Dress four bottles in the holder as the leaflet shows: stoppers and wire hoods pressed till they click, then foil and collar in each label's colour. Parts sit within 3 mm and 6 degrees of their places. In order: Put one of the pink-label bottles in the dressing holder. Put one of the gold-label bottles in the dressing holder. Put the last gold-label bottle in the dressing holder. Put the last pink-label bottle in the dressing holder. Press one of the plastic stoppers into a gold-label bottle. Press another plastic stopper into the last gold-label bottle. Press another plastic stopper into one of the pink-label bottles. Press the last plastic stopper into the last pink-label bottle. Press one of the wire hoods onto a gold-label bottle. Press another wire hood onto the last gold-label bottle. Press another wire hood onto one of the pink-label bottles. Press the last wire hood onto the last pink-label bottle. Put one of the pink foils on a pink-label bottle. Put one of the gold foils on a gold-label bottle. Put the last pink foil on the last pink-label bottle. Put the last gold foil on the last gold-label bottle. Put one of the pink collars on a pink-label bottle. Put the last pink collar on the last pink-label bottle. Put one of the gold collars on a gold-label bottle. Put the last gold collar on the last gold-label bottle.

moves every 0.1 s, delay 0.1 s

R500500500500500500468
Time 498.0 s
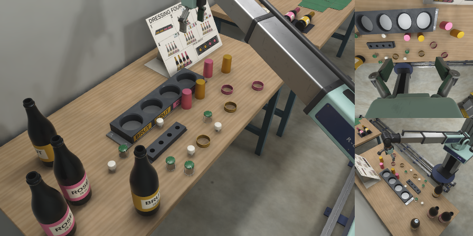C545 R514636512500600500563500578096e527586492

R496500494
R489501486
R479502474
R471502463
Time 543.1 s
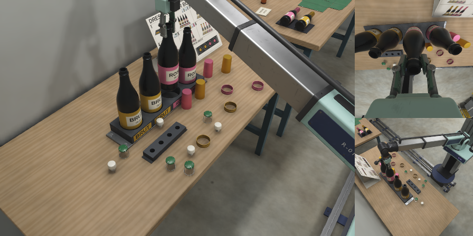C545 R491643512500600500564500577035e506591493

R501501498
hold
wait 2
R501494499501500501500
hold
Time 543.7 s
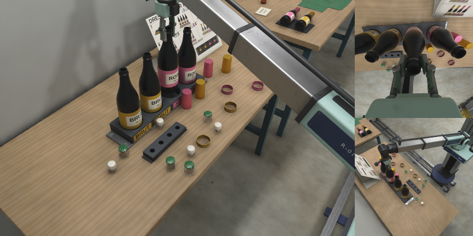C545 R491645512500600499564500577035e506593493

hold
hold
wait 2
R501492499
hold
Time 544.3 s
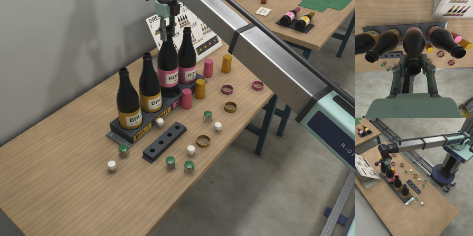C545 R491644512500600500564500577035e507593492

hold
hold
hold
R501494498499500499500
R501495498498500498500
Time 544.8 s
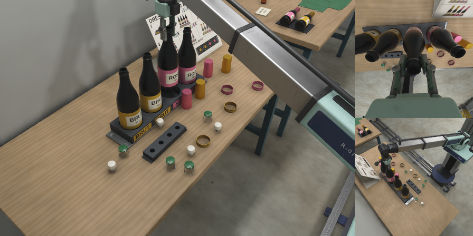C545 R492644512500600500564500577035e507593493

R500503499
R500512499
R500520499
R501523499
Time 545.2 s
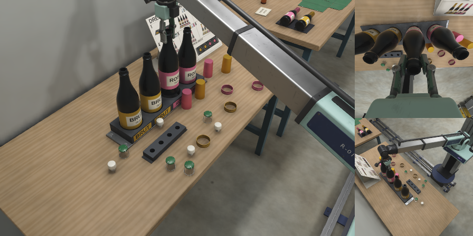C545 R491649512502600498564500577035e506597493

R501521499
R500516500
R501507499
R501500499
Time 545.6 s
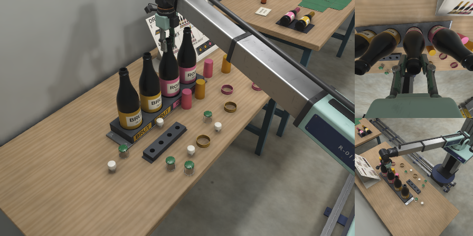C545 R491657512502600498564500577035e506604493

hold
hold
R501499499500500499517
hold
hold
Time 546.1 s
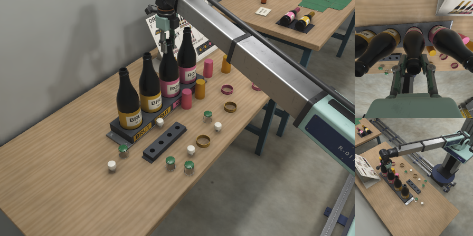C545 R492657512502600498564500577040e506604493

hold
R500502500
hold
hold
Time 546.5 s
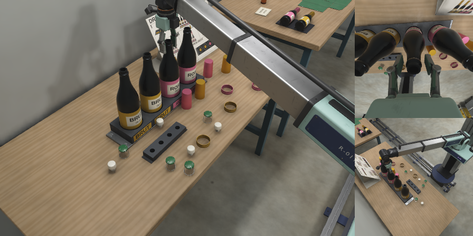C545 R492657512502600498564500577052e505605493

hold
hold
R500501500
R499501501
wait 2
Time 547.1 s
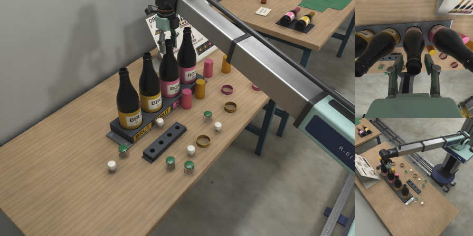C545 R491658512502600498564500577052e505605493

R500500500
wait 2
R500489500
R500477500500500500497
R500463499
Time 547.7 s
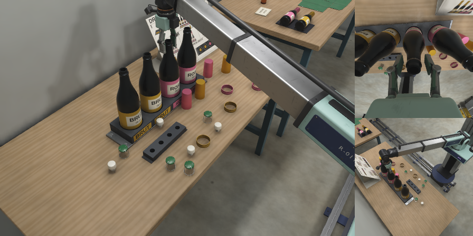C545 R491654512502600498564500577052e505602493

R501458497
R503463491
R505476483
R507497473500500501500
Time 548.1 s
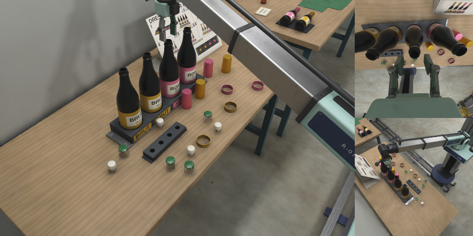C545 R492642509502600498564500577049e506591491

R509516465
R511531459
R512538455
R512541454
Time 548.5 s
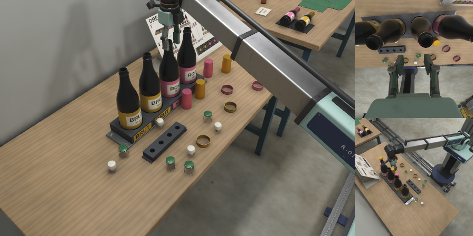C545 R496650496501600498564500577049e510598478

R513543453500499500500
R513543454
R513543453
R513542454501500501500
